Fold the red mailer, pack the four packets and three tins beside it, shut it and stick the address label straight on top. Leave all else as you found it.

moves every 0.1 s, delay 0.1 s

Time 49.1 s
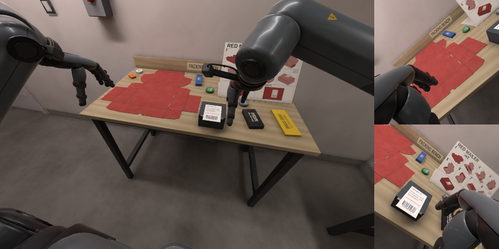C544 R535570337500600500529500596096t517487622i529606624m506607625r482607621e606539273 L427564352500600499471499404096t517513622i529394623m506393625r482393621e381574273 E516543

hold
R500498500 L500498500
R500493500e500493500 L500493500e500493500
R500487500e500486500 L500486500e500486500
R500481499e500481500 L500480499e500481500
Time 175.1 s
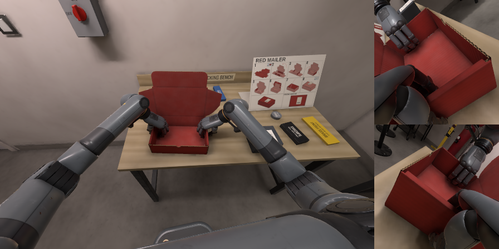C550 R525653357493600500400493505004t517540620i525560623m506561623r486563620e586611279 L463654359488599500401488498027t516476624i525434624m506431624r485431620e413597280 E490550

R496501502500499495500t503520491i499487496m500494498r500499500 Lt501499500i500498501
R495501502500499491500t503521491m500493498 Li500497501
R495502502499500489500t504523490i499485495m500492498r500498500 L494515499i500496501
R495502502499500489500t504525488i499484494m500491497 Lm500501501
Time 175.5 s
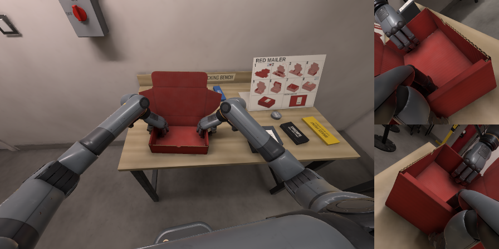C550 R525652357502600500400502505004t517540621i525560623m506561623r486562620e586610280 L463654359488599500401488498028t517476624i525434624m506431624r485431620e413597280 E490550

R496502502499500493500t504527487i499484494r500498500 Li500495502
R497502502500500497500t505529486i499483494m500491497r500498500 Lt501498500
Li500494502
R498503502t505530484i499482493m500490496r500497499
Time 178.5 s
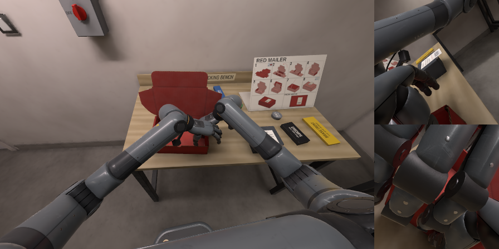C550 R525652356510599499401510505003t517539622i525558624m506559623r486560620e586609282 L523634334523597502403524491080t516502624i528405625m506405625r483405621e427610272 E490550

Lt501501500i500499500m500505499r500502500
Lt501505500i500495500m500523492r502518497
Lt502509499i501492499m500545472r504545481
Lt502510498i501492499m500541458r504550457
Lt502508498m500524462r502532452
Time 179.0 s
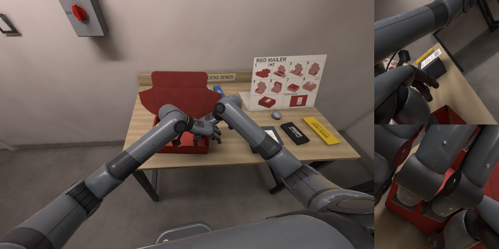C550 R524652356510599499401510505003t517539622i525559624m506559623r486560620e586609282 L523634334524597502403524491073t515505624i528400625m506432615r485428616e427610272 E490550

Lr500511470
Rt505531483m500489494r500497499 Lt502505499m500501492
Lt503505499m500501497r500500495
Lt503505499
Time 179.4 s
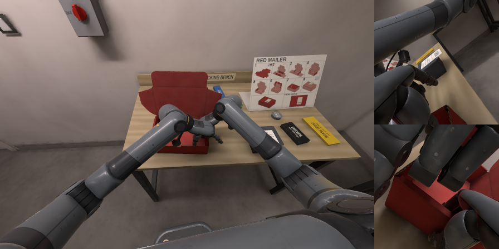C550 R524652356510599499401510505003t517539622i525559624m506559623r486560620e586609282 L523634334524597502403524491069t515510622i529395624m506456577r487461571e427610272 E490550

Lt504504499
Lt504504499
L499503500t504504499
L499509501t504504499
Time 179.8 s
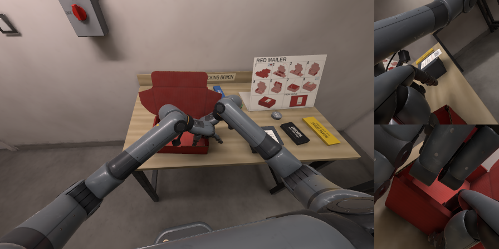C550 R524652356510599499401510505003t517539622i525558624m506559623r486560620e586609282 L523634334524597502403524491070t516512622i529395624m506457575r487460567e427610272 E490550

L499515501500499500500
L499517501t504502499
L499517501500499500500
L499516500t504500500
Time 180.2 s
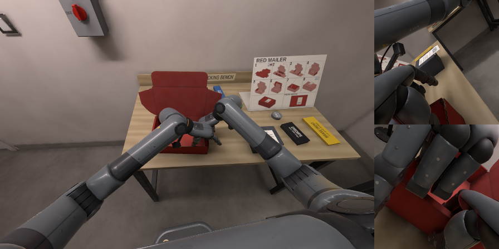C550 R524652356510599499401510505003t517539622i525558624m506559623r486560620e586609282 L523640335523597503403523490074t516516621i529395624m506457575r487460567e427611271 E490550

L499513499t504499501
L499512499t504498501
L498514499t504498501
hold
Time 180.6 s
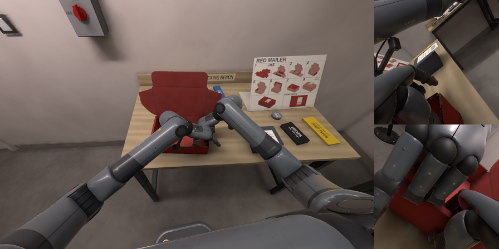C550 R525652357510599500401510505003t517539622i525558624m506559623r486560620e586609282 L523643335524597504403524491073t517515621i529395624m506456573r487460567e428612271 E490550

Lt503498501m500500502
Lt503497501
hold
Rt504528487i499485494r500497499 Lt503497501
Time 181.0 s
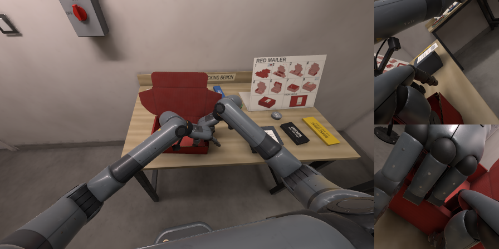C550 R525652357510599500401510505003t517539622i525558624m506559623r486560620e586609282 L523643336524597504403524491073t517514621i529395624m506455573r487460567e428612270 E490550

Rt502513495i500493498m500495498r500499500 L498513499m500501503
Rt500499500i500501500m500501500r500501500
L498514499t503497501
Rt500499500i500501500m500502500r500502500 Lm500501504
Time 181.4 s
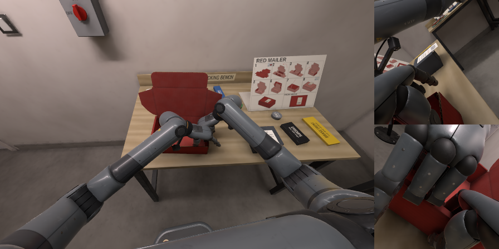C550 R525652357510599500401510505005t516538622i525559624m506560623r486561620e586609283 L523643336524597504404525491072t517513621i529395624m506455573r487460567e428612270 E490550

Rt500499500i500502500m500502500r500502500 L498514499
Rt500497500i500504500m500504500r500504500 Lt502500500m500501504
Rt500489500i501509500m500508500r499507501 L498515499t502502499m500502504
Rt500490501m500507501 Lt502503498
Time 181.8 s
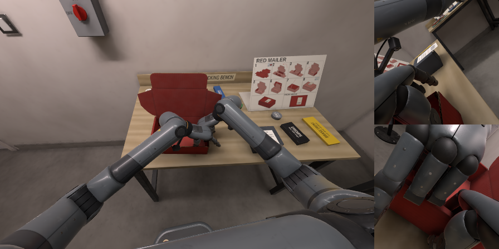C550 R525653357510599499401510505012t516535622i525563624m506564623r486564620e586609282 L523643336525597504404525491071t518512621i529395624m506456573r487460567e428612270 E490550

Rt500492501i501508501m500503501r500503501 L498515499t501504498m500502505
Ri501506501r500501500
Lm500501506
Ri500505501
hold
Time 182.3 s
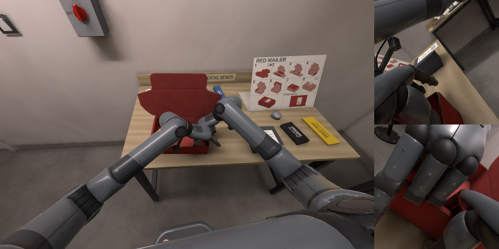C550 R525653357510599500401510505028t516525623i526570624m506569624r485569621e586609283 L523643336525597505404525491074t517516619i529395624m506457573r487460567e428612270 E490550

L498516499
L498517499
L498518499m500500506
Ri500502500 Lm500499506
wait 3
Ri500501501 L497519499
hold
L497520499
hold
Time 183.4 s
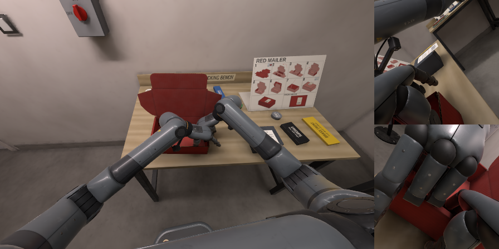C550 R524652357510599500401510505028t516525623i526571625m506569624r485569621e586609283 L523643336525597505404526491074t516516619i529395624m506457574r487460567e428612270 E490550

Ri500501500 Lt501501500
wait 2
L496508499
L495496499
Ri500501500 L497485500m500500504
Ri500501500 L495476500m500500501
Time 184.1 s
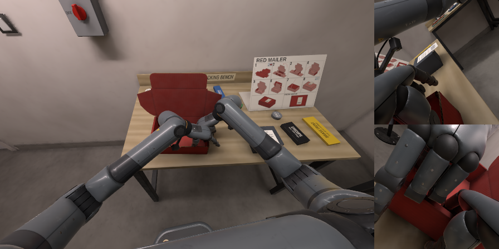C550 R524652356510600499401510505028t516525623i526571625m506569624r485569621e586609282 L522642335524597503403524490074t516516619i529395624m506456579r487460567e427612270 E490550

L481477499m500500497
L466484500t502500500m500500496
Ri500499500 L454490502m500500496
L452493502
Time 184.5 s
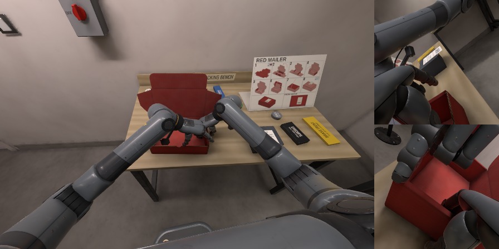C550 R524652356510600499401510505029t516525623i526571625m506569624r485569621e586609282 L511633335524597503403524490075t517517619i529395624m506456576r487460567e421610269 E490550

L469497501499500500500t500499501
Lt499497502
L500501500t499497502
Ri500500501 Lt499498501
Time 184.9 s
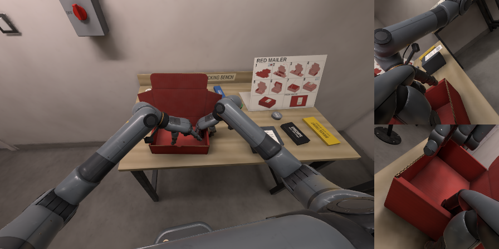C550 R524653356510599499401510505028t516525623i526570624m506569624r485569621e586609282 L501632335524597503403524490073t518515621i529395624m506456575r487460567e413609266 E490550

hold
hold
hold
hold
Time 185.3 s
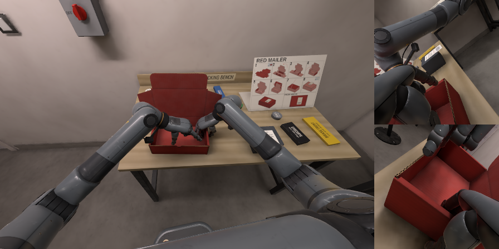C550 R524652356510600499401510505028t516525623i526570625m506569624r485569621e586609282 L501632335524597502403524490071t517514621i529395624m506456575r487460567e413609266 E490550

hold
hold
Ri500500499
hold
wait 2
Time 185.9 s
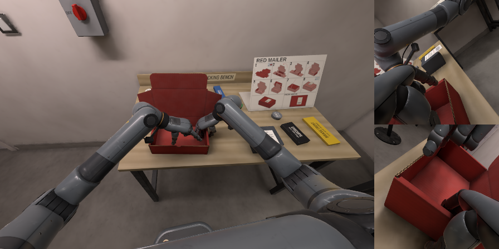C550 R524653356510600499401510505028t516525623i526570624m506569624r485569621e586609282 L501632335524597502403524490071t517514621i529395624m506456575r487460567e413609266 E490550

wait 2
Rt501498500i500502500m500502500r500502500 L498500502500499500500
Rt501492500i501508500m500508500r499508500 L485497510500496501500
Rt500487500i501516500m500513500r499513500 L472495518499492503500
Rt500484501i502523500m500514501r499515500 L466494522499490503500
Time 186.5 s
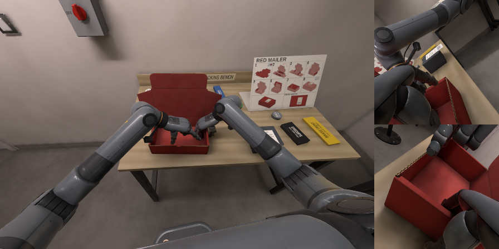C550 R524653356510599499401510505033t517522623i526572624m506571624r485572621e586609282 L498631337523597503404523487071t517514621i529395624m506456575r487460567e412608266 E490550

R499499500t500486500i502526499m500518500r499514500 L464494523499490503500
R499490499500500502500t500491500i502522498m500516499 L465493523499490503500
R498478498500500504500i501510499m500513499 L465493523499490504500
R500467497500501507500i499494501m500501500r500501500 L466493522500490504500
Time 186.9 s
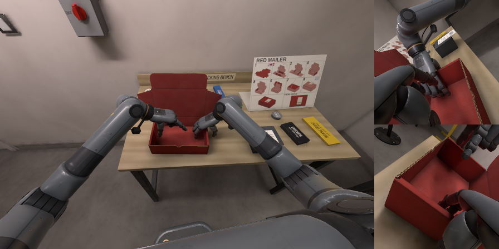C550 R524651356509600499401509505073t517505624i528599623m506591624r484589621e587609282 L483629347518598504406518472071t517514621i529395624m506456575r487460567e408605266 E490550

R501463496500501508500i499489502m500496501 L468493520500491503500
R502463496500501508500i499490501m500495501 L481496512500495502500
R502467496500501508500m500497500 L493499505500498501500
R501480498
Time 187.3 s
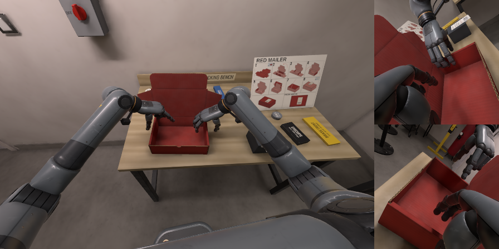C550 R524636355498600500400498506072t517504623i528592625m506592625r484590621e590608281 L470626355513599505409514461071t517514621i529395624m506456575r487460567e405601268 E490550

R500493499500500502500
R499499500 L500500499
hold
hold
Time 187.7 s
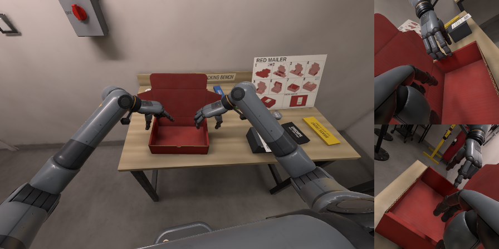C550 R524630354493600500400493506070t517504623i528590625m506590624r484590621e590608280 L470627355512599505409514461071t517514621i529395624m506456575r487460567e404601268 E490550

hold
R500499499 L501500499
R500499498 L501499498
R500499498
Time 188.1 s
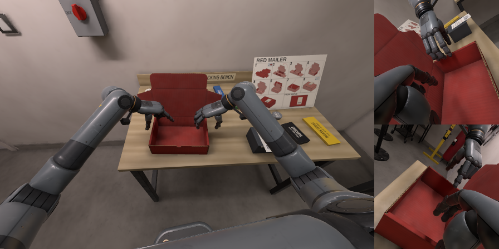C550 R524630354493600500400493506070t517504623i528590625m506590624r484590621e590608280 L470627355512599505409514461071t517514621i529395624m506456575r487460567e404601267 E490550

hold
hold
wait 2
Lm500500505r500500501
Li500499500m500496522r500502515
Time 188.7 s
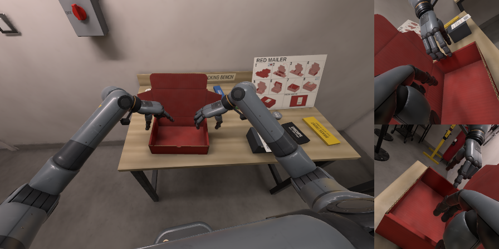C550 R524630353493600500400493506070t517504623i528590625m506590624r484590621e590608280 L470626354512599505409514461071t517514621i529395624m506456575r487460567e404601267 E490550

Lm500473542r500489539
Lm500448543r497450551
Lm500443525r495434536
Lm500467506r496447513
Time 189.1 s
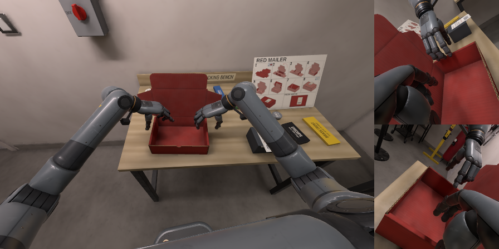C550 R524630353493600500400493506070t517504623i528590625m506590624r484590621e590608280 L470626354512599505409514461090t517514621i529395624m506420624r486432618e404601267 E490550

Lm500483498r498479499
Lm500494499r499492498
hold
hold
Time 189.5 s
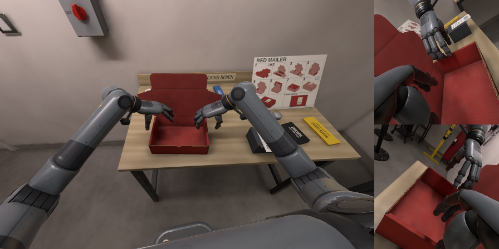C550 R524630353493600500400493506070t517504623i528590625m506590624r484590621e590608280 L470626354512599505409514461096t517513622i529395624m506394625r482395621e404601267 E490550

hold
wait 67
R501500500500502500500 L497500498500499500500t500497501i500501500r500501500
R508500498500508500500t500494500i501506500m500506500r499506500 L483501487499493501500t500489502i500505501m500506500r501507500
R515500496499515500500t500489500i501511500m500511500r499511500 L467501476498487502500m500511500r501511500e482509464
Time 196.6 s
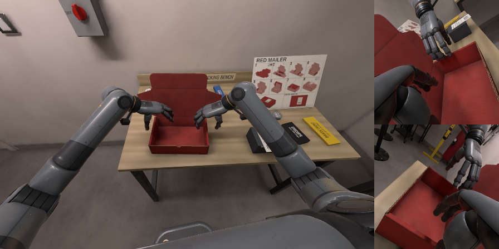C550 R524630353493600500401493507070t517504623i528590625m506590624r484590621e590608279 L470626354512599505409513460096t517513622i529396624m506393625r482393621e404601267 E490550

R518499494500518500500t500489500i501511500m500511500r499511500 L458501470498484502500i500502499m500505500r500505500e479508455
R518499493500519500500 L457501469499483501500m500505500r500504500
R519500495499519500500 L458502470498483502500
R520501496499519499500e504506477 L459502472497483502500t500499500i500498500m500501500
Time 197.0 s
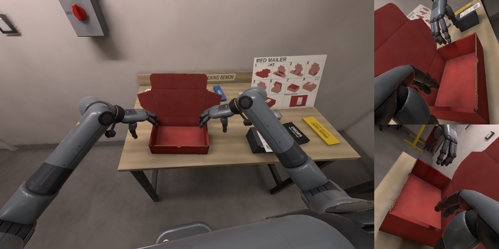C550 R531630352493600501406493532094t516492623i529603625m506602625r482602621e595610270 L453627343509599506420511441084t517502624i528403625m506401625r483402621e395604249 E490550

R522501497499519499500 L459502472498484502500t499500500i500502500m500501500
R523500497500518500500 L459502471498484502500
R524500498500518500500 L458502470498483502500
R526500499499518499500 L458502471498483502500e498496457
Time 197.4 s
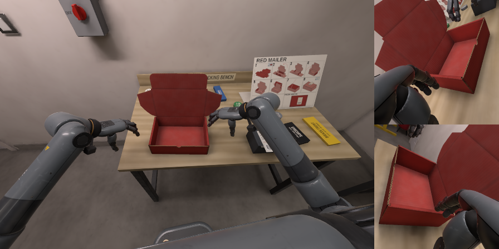C550 R541630350494600502418494557095t516491623i529603625m506602624r482602621e596612260 L435628330505600504437506422082t517502623i528404625m506404625r483404621e389603229 E490550

R529501501499519499500 L458502472497484502500e502496459
R531501502499519500500 L458502472497484502500
R533500503499518500500 L459502472498484502500
R535500503500518499500 L461502473498484502500
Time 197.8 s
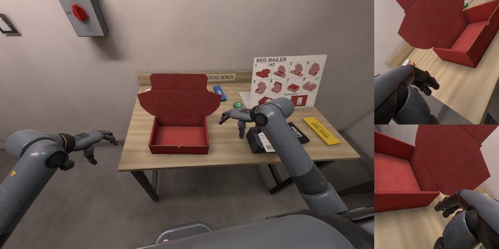C550 R553630350494600502438495578095t516491623i529603625m506603624r482602621e597613252 L416629318502600502459502409082t516502623i528405625m506404625r483404621e390601210 E490550

R536500504500519499500 L476501483498490501500
R537501505499519499500
R537501506499519499500 L499500501
R537501507499519500500e496504497
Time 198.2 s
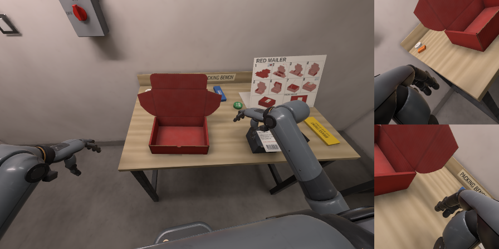C550 R569630352496600503462496592095t516491623i529603625m506603624r482602621e597613247 L405629310500600500473500404082t516502623i528405625m506404625r483404621e392599201 E490550

R538500506499519500500
R537499505500518499500
R537499505500518499500
R538501506499519499500
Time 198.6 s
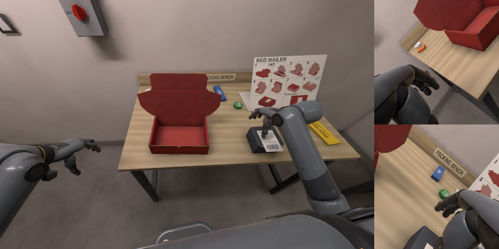C550 R585630355496600503489497599095t516491623i529603625m506603624r482602621e596614246 L405629310500600500473500404082t516502623i528405625m506404625r483404621e392599201 E490550

R537501506499519499500
R538500506500519499500
R537500505500518499500
R537499505499519499500
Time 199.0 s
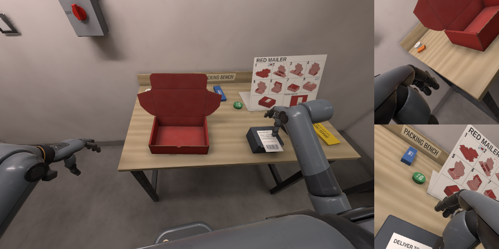C550 R599630357497600502514498599095t516491623i529603625m506603624r482602621e596614248 L405629310500600500473500404082t516502623i528405625m506404625r483404621e392599201 E490550

R537499506499519499500
R538500506499519499500
R537501506500518500500
R537500506500518500500
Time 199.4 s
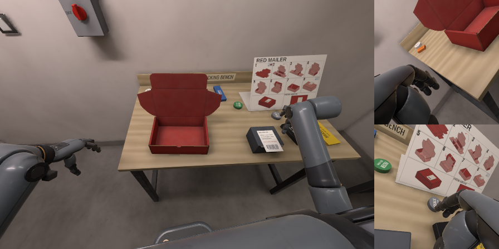C550 R618630359499600501545499589095t516491623i529603625m506603624r482602621e596614253 L405629310500600500473500404082t516502623i528405625m506404625r483404621e392599201 E490550

R537500505499519499500
R537500505499519499500
R537500506500519499500
R537499506500519499500
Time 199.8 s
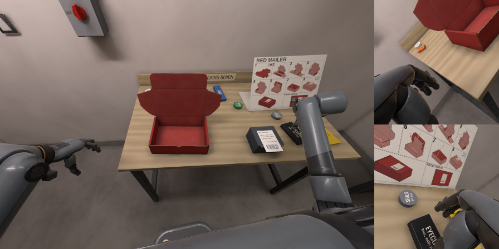C550 R634631362499600501568500573095t516491623i529603625m506603624r482602621e597612261 L405629310500600500473500404082t516502623i528405625m506404625r483404621e392599201 E490550

R538499506499519499500
R537500506499518499500
R537500506499518499500
R534500505500517499500
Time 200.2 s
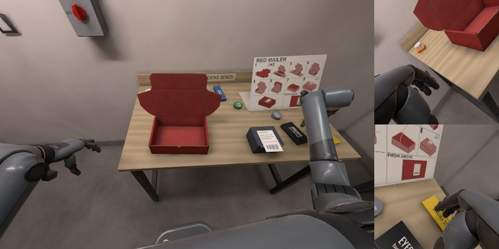C550 R649631364499600500584501554095t516491623i529603625m506603624r482602621e598607271 L405629310500600500473500404082t516502623i528405625m506404625r483404621e392599201 E490550

R521499503500511499500
R507500501
hold
hold
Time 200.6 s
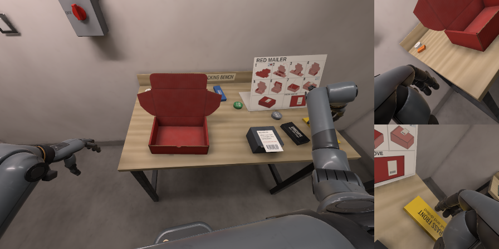C550 R660631366499600500593501536095t516491623i529603625m506603624r482602621e599602277 L405629310500600500473500404082t516502623i528405625m506404625r483404621e391599201 E490550

hold
R500500500
R500497500 L500498500
R500491500e502490499 L500491500e501492500
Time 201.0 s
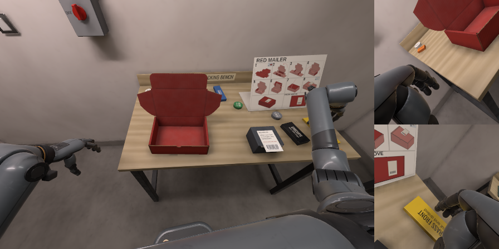C550 R660631366500600500593500536095t516491623i529603625m506603624r482602621e599602277 L405629310500600500473500404082t516502623i528405625m506404625r483404621e392599201 E490550

R500483500e502482498 L500484500e501483500
R500480499e500479499 L500481500e501479499
R500485499e499484500 L500484499e500483499
R500492500e500491500 L500491500e500490499
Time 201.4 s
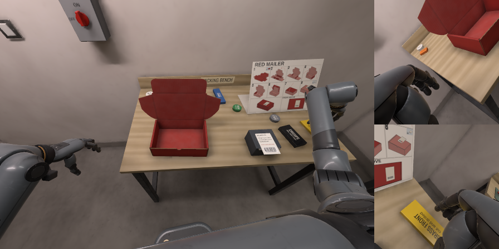C550 R660630366500600500593500536095t516491623i529603625m506603624r482602621e599602277 L405629310500600500473500404082t516502623i528405625m506404625r483404621e392599201 E490550

hold
L500500500
R500499500
hold
